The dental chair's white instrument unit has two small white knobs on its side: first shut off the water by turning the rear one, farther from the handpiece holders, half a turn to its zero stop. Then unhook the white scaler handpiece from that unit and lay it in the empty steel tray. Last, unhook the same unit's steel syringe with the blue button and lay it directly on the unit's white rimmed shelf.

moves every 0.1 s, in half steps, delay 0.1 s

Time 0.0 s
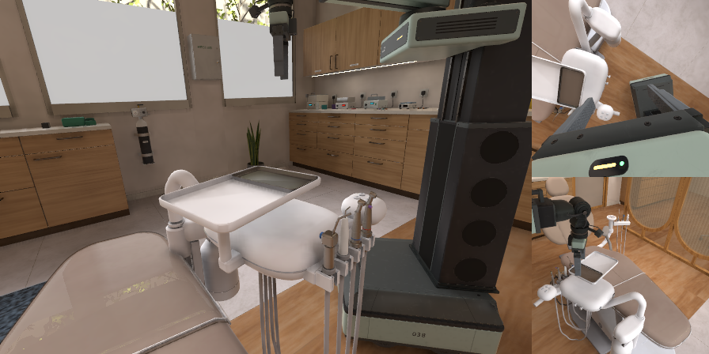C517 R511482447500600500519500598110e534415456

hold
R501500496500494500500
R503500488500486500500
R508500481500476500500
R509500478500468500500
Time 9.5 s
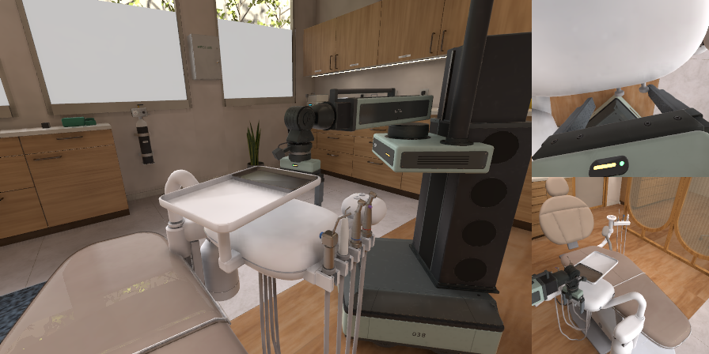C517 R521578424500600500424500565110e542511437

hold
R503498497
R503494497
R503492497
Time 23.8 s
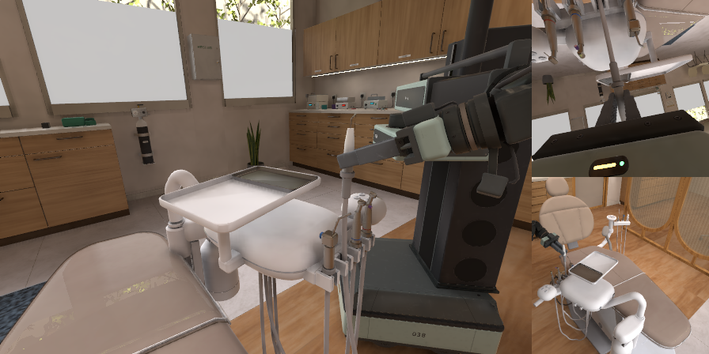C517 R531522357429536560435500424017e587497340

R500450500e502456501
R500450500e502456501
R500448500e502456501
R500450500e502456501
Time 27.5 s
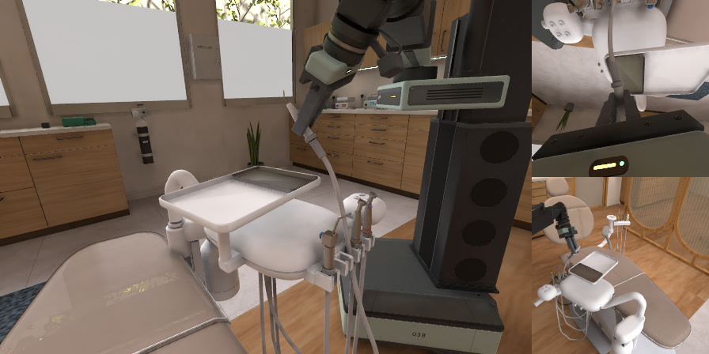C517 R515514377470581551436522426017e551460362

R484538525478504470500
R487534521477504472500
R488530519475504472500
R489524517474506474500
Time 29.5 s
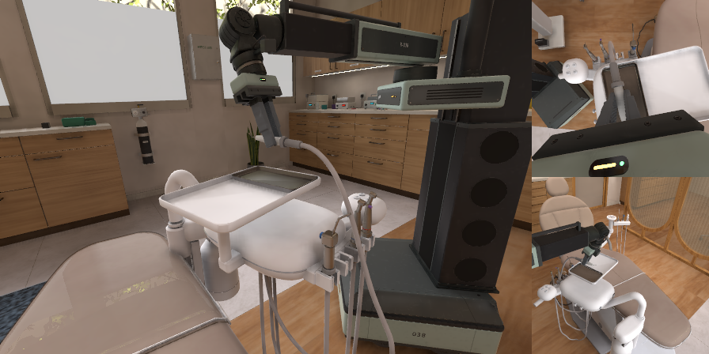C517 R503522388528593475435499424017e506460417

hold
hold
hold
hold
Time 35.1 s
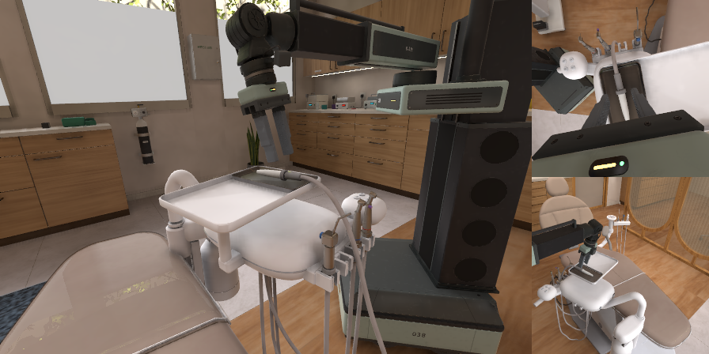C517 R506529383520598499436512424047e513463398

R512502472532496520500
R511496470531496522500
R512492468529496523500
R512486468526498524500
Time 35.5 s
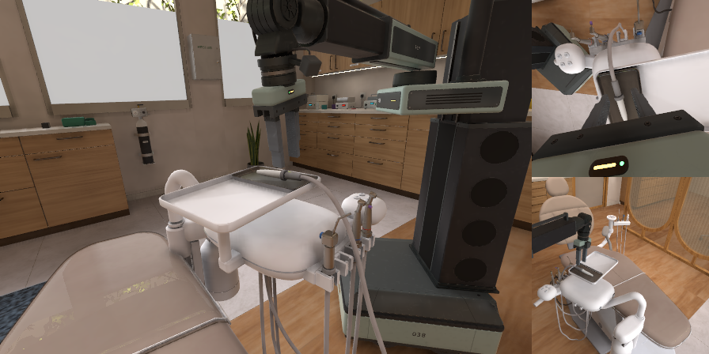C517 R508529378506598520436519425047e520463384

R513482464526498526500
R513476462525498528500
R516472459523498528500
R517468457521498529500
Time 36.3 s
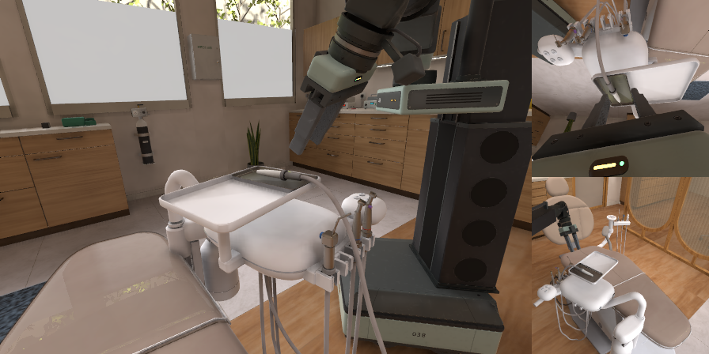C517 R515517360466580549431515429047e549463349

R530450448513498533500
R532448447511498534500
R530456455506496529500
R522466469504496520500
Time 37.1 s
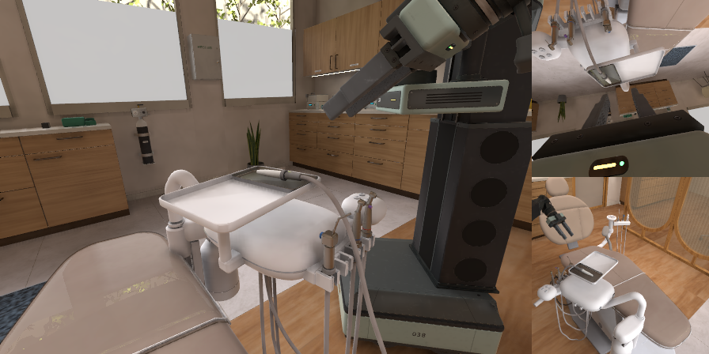C517 R524503345443560555431500428047e573463331

R500502500
R500506500e500508500
R500516500e500518500
R500526500e500528500
R500536500e500536500
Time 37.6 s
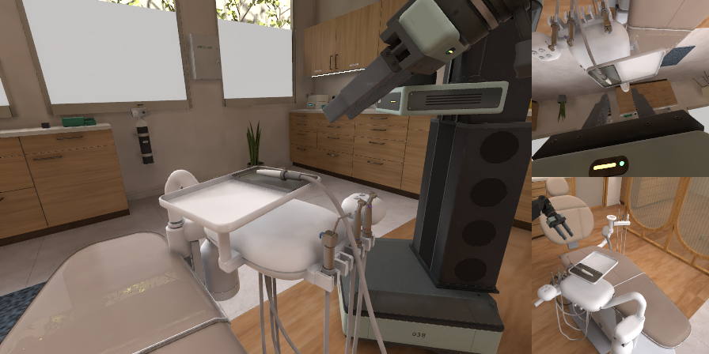C517 R524506345443560556431500428047e573466331

R500544500e499542502
R500552500e497546503
R499556502e496544505
R500556500e497544503
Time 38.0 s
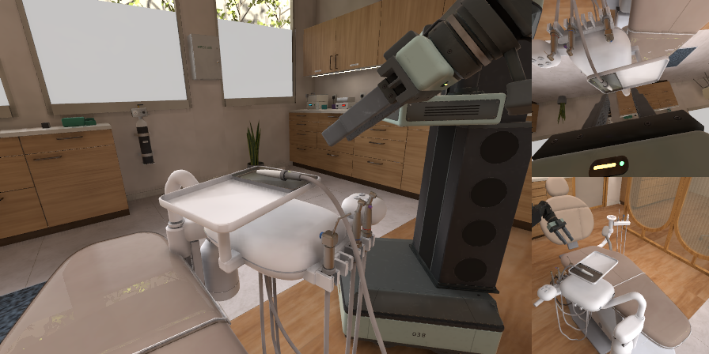C517 R524515345443561555431500428047e572476331

R500554500e498544501
R500550500e500544500
R500548500e500544500
R500548500e500544500
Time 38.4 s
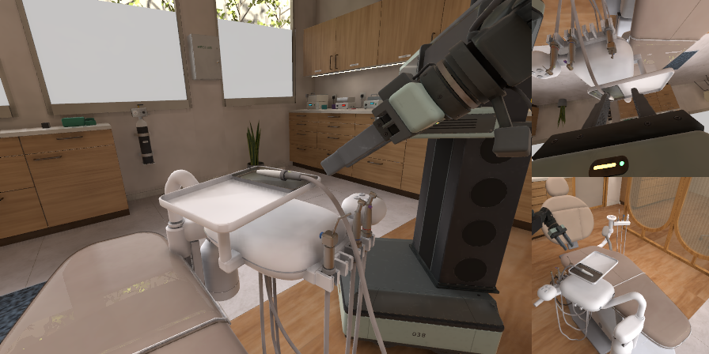C517 R524526345443562555431500428047e572486331

R500548500e500544500
R500552500e499544502
R500552500e499544502
R500548500e500544500
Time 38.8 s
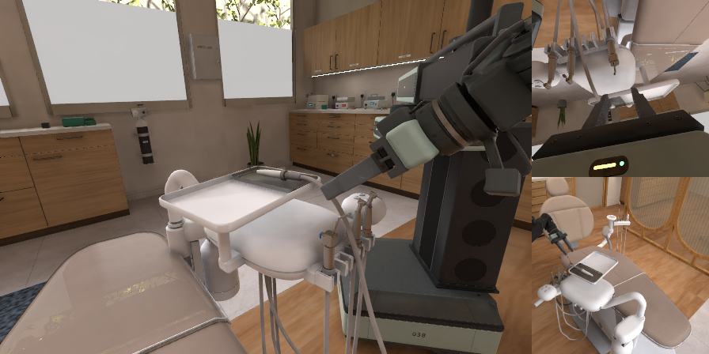C517 R524535345443562555431500428047e572493331

R500550500e500544500
R500550500e499544502
R500548500e500544500
R500548500e500544500
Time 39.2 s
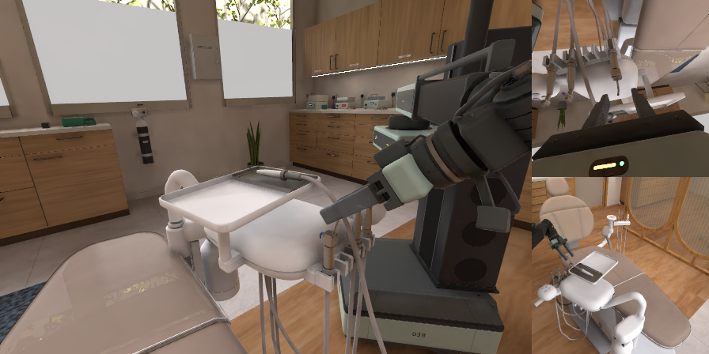C517 R524545345443562555431500428047e572503331

R500550500e500544500
R500548500e500544500
R500544500e502544499
R500534500e503540497
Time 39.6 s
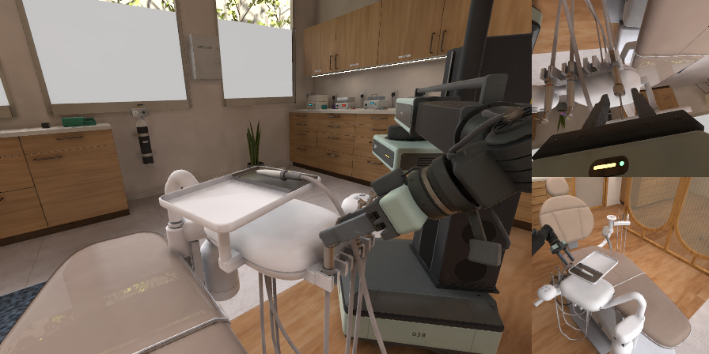C517 R524555345443561555431500428047e572516331

R500522500e502526499
hold
hold
hold
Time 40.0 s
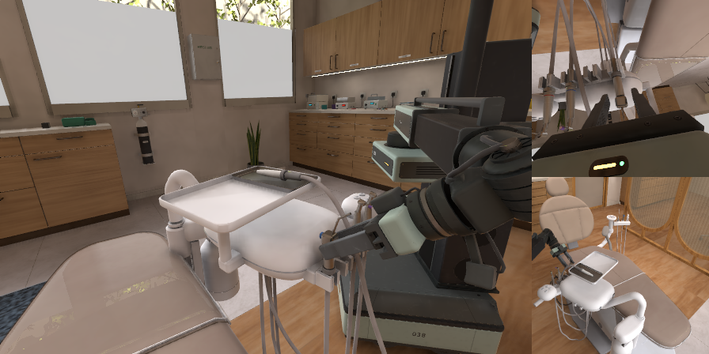C517 R524559345443560556431500428047e573519331

hold
R493500508
R485500516
R485500516
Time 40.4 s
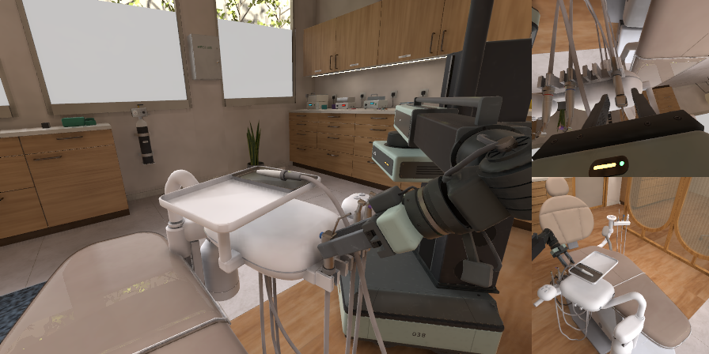C517 R523559346443560556431500428047e572519331

R491500510
R494500505
hold
R500500500500502500460
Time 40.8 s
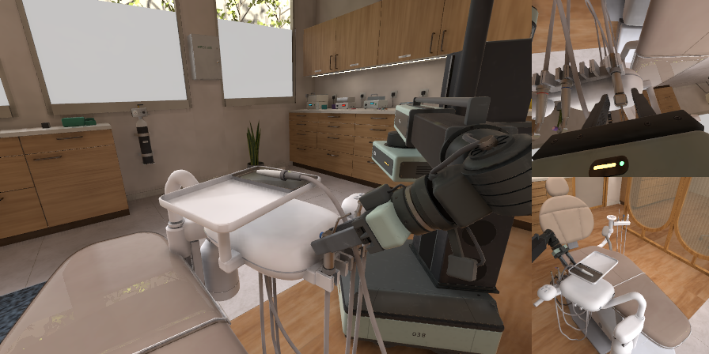C517 R521559348443560555431500428047e570519333

R500500500500502500460
R500500500500500500460
hold
R500498500500500500461
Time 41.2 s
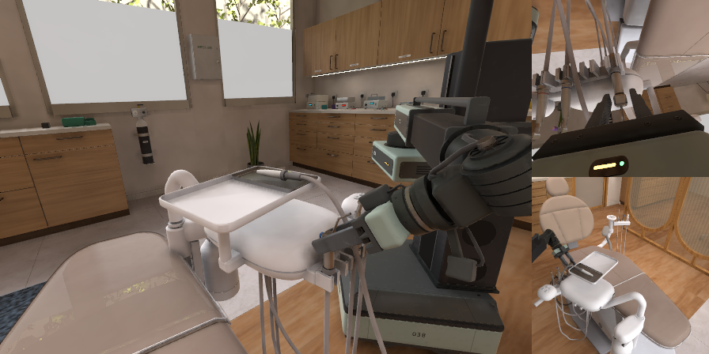C517 R521559348443560556430500428024e570519333

hold
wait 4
R500498500
R500490500e502492501
R500478500e502480501
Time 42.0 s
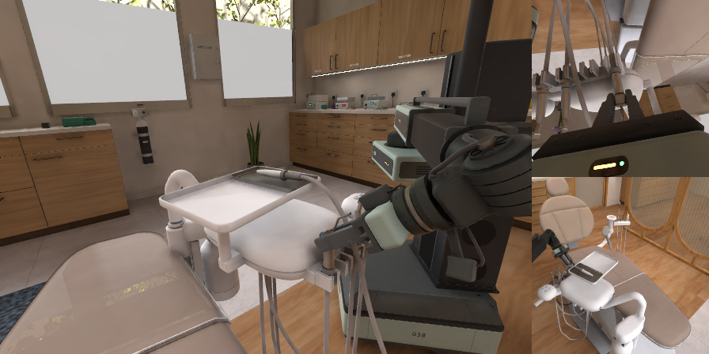C517 R521559348443560556430500429024e570518333

R499466502e502468501
R500458500e502460501
R500450500e502456499
R500442500e505456497
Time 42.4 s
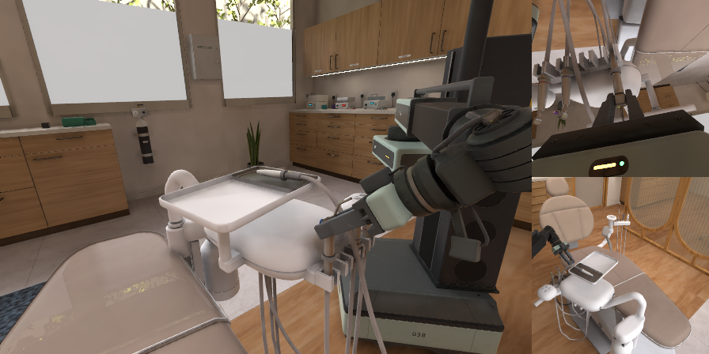C517 R521552348443560556430500429024e570513333

R500442500e505456497
R500444500498500499500e505456497
R500448500e502456501
R500450500e502456501
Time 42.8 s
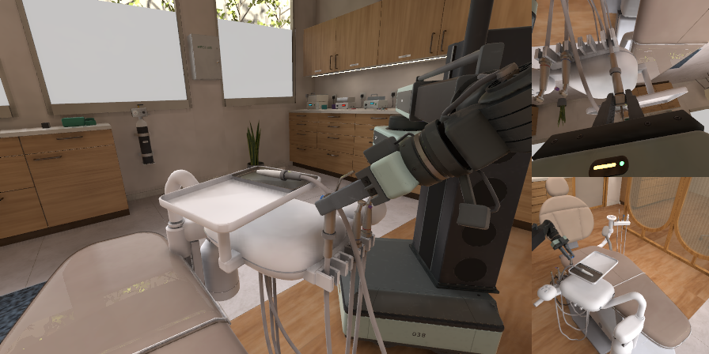C517 R521539348442559557430500429024e570500333

R500448500e502456499
R500448500e502456499
R502448501e502456501
R500450500e500456500
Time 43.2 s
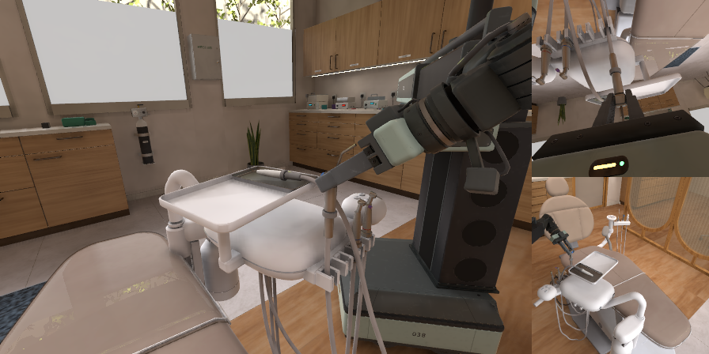C517 R521531348442559557430500429024e570493333

R500448500e500456500
R500446500e501456498
R500446500e502456501
R499450502e500456500
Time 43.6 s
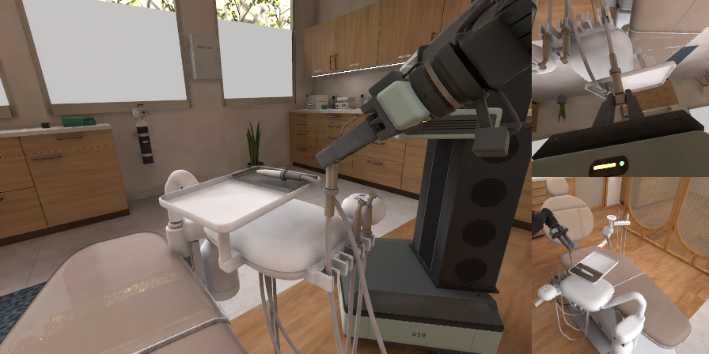C517 R521519348442558557430500429024e570480333

R499452502e499456502
R500448500e501456498
R500450500e501456498
R500458500e499456502
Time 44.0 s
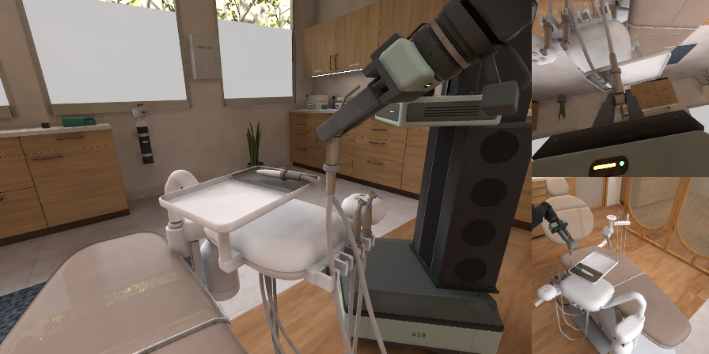C517 R521509348442559556430500429024e570470333

R500468500e497462503
R500480500e499478502
hold
hold
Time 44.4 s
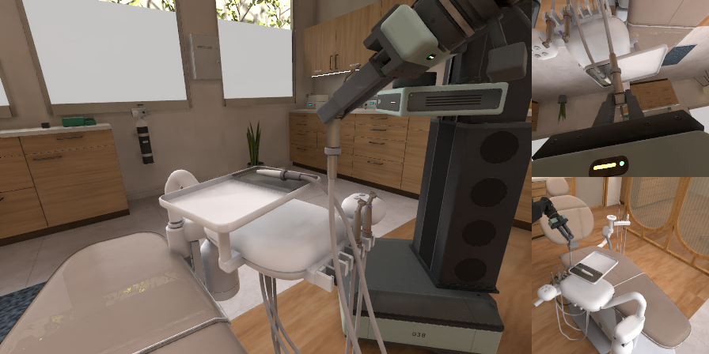C517 R521505348443560556430500429024e570465333

R493516504498500491500
R485532508496502480500
R480544513491502472500
R480550513488504469500
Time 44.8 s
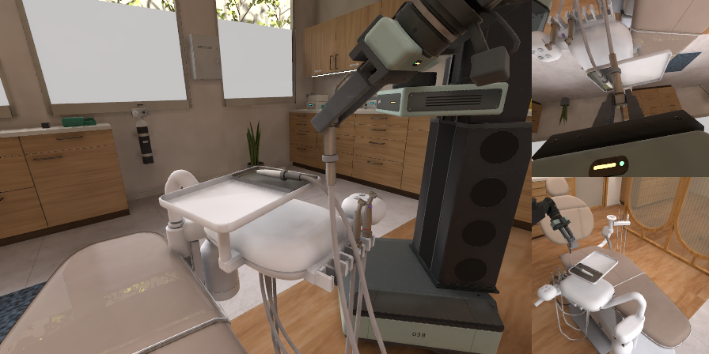C517 R518511350451569554430506429024e562465335

R477550514487504467500
R478548512485504466500
R478544510483502466500
R478540510482504468500
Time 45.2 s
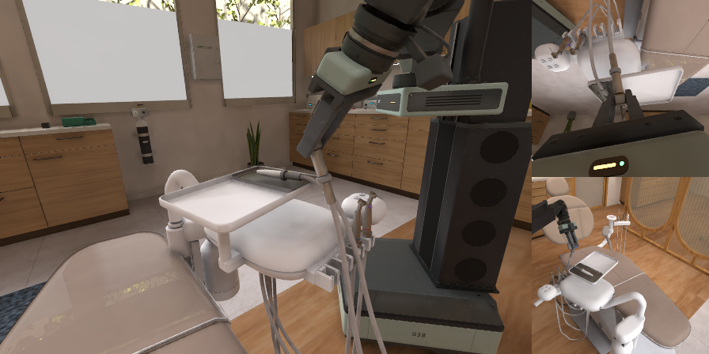C517 R514521352472584547431516430024e546465342

R478536510482504470500
R477532508480504469500
R477526508478504470500
R475520507477504472500
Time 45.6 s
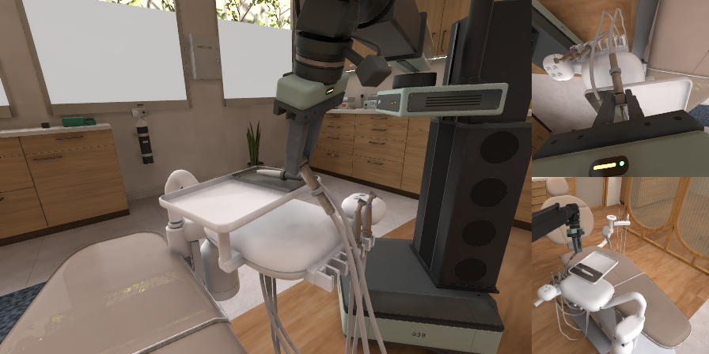C517 R509528354493594534433521429024e529465351

R473516507477504472500
R471512506475506472500
R467508507473506473500
R466500509471506477500
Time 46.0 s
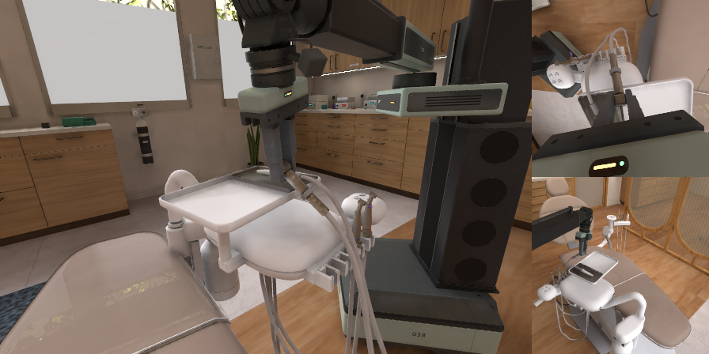C517 R503530356514598517434521428024e511465362

R462496508473506479500
R460492509471508479500
R455488510469508478500
R454482514468508480500
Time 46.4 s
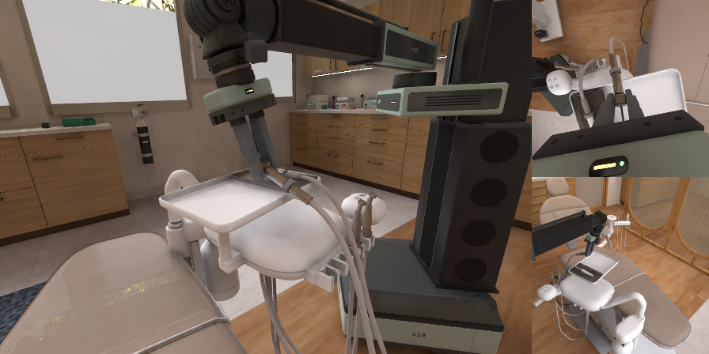C517 R495529357527596497434517427024e499465373

R452478515470508483500
R446472520467510484500
R441468522467510486500
R441464524469510486500
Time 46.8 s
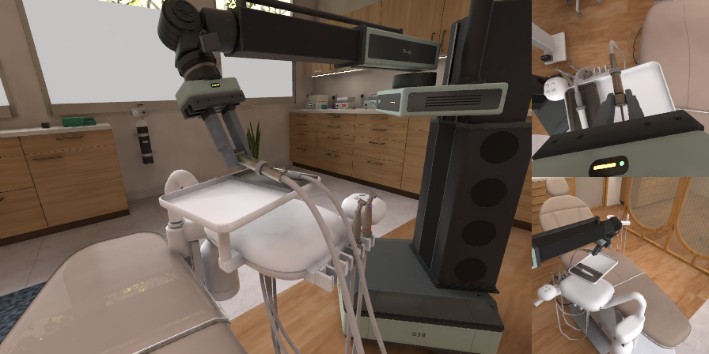C517 R482524362538588471430507429024e478465394

R450468521474508490500
R464476516479506494500
R481486509
R495494503496502499500
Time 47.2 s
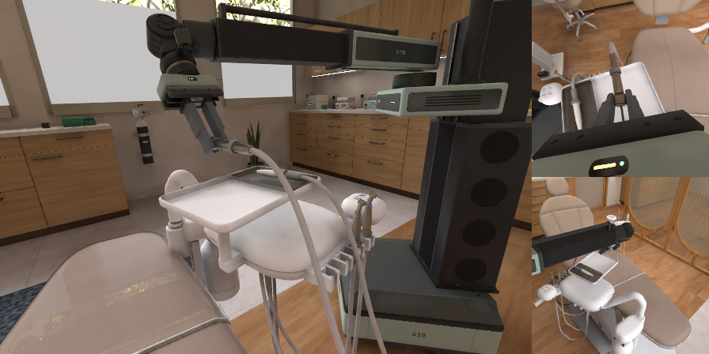C517 R474519365541580457427500432024e469465405

R500498500
hold
hold
hold
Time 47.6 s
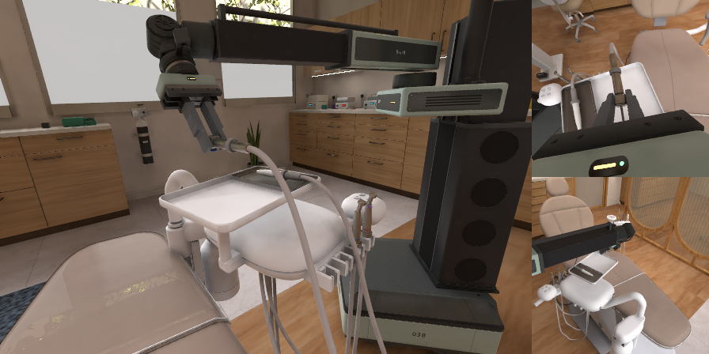C517 R474519365541580456427500432024e469465406

hold
hold
hold
hold
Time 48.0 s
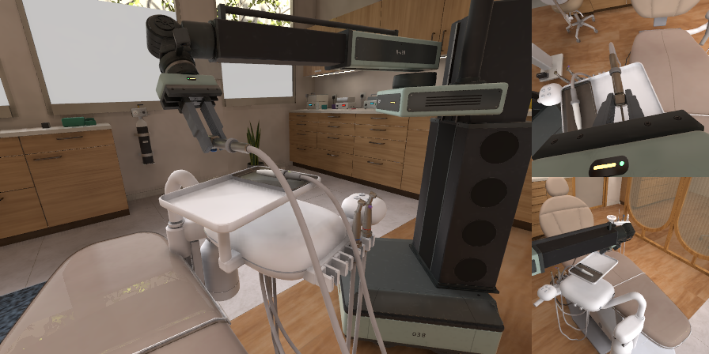C517 R474519365541580456427500432024e469465406

hold
hold
R500504500
R500516500e498518501
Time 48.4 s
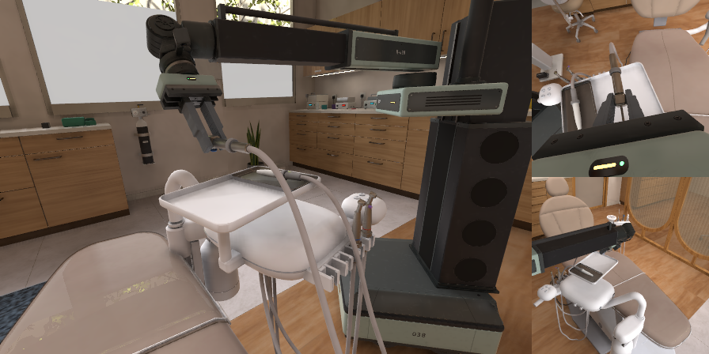C517 R474519365541580456427500432024e469465406

R500532500e500532500
R500548500e502542499
R502556501e504546495
R502554501e503546497
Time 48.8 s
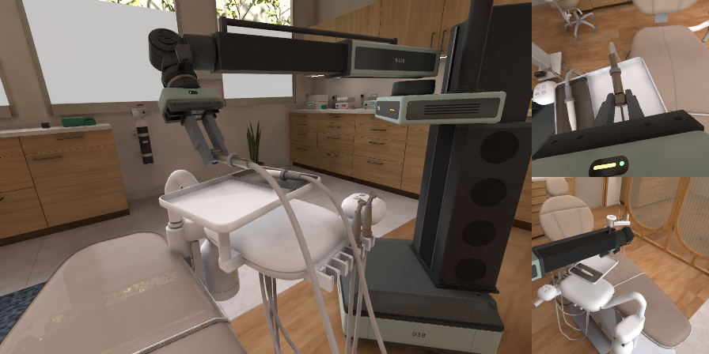C517 R474528365540581457427500432024e470474405

R499550502e500544500
R498546501e496544501
R500536500e493544504
R500518500e495524503
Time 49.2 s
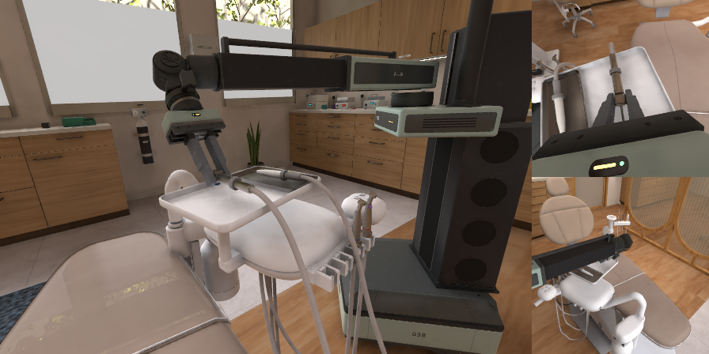C517 R474537365540580456427500432024e469483406

hold
hold
hold
hold
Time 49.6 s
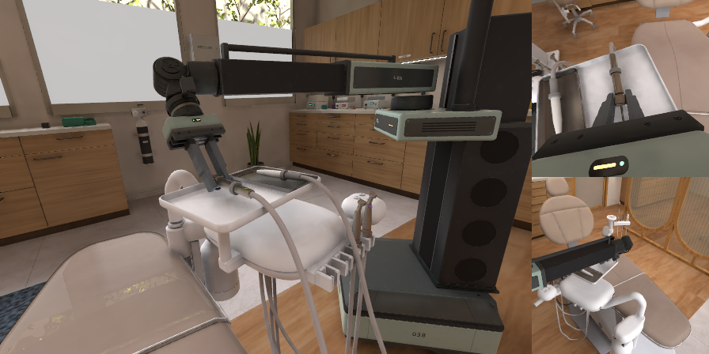C517 R474538365541580456427500432024e469484406

hold
hold
hold
R500504500
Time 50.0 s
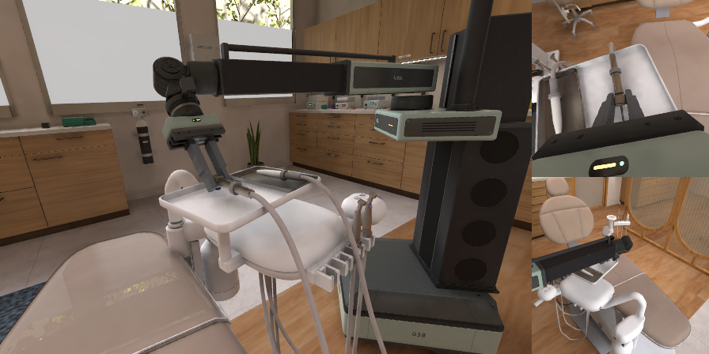C517 R474538365541580456427500432024e469484406

R500512500e498514501
R500516500e498518501
hold
hold
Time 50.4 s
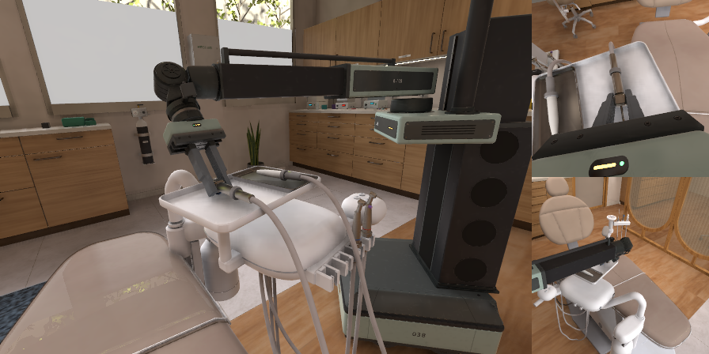C517 R474540365541580456427500432024e469486406

hold
hold
R502500501500500500523
hold
R500500500
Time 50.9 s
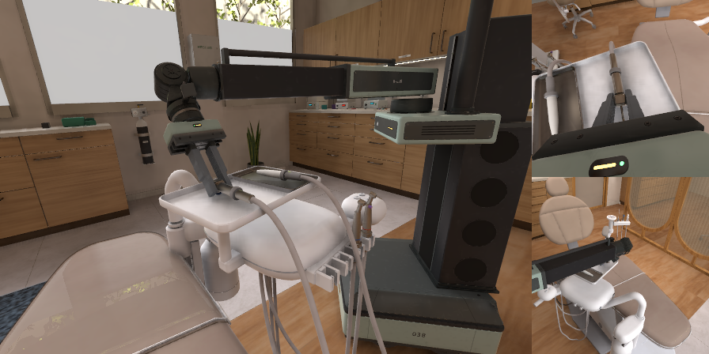C517 R474540365541580456427500432031e469487406

hold
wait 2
R500496500
R500486500e498488499
R500472500e498474499
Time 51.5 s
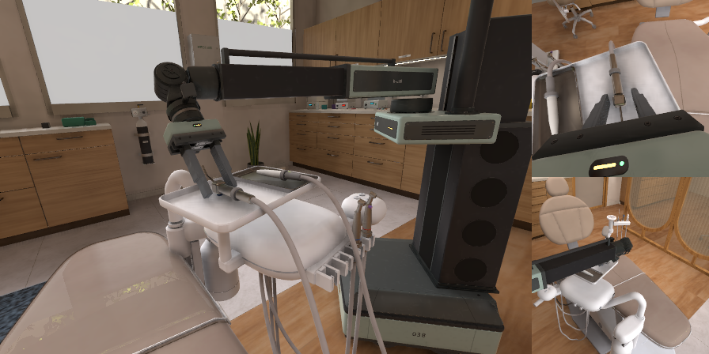C517 R474540365541580456427500432047e469486406

R500458500e498462501
R500446500e495456503
R500440500e494454505
R500444500e495456503
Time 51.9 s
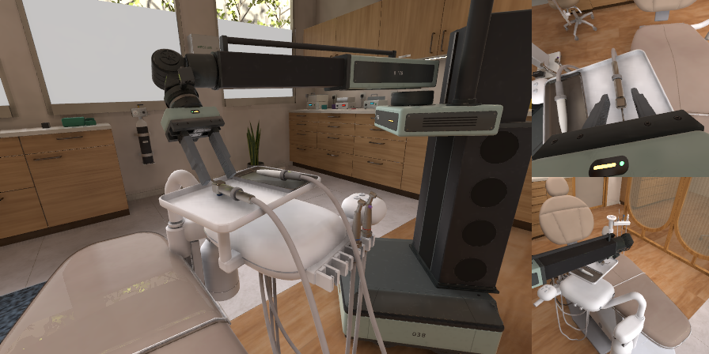C517 R474532365541579455427500432047e469479406

R500448500e498456499
R502448501e498456499
R500448500e500456500
R500450500e498456499
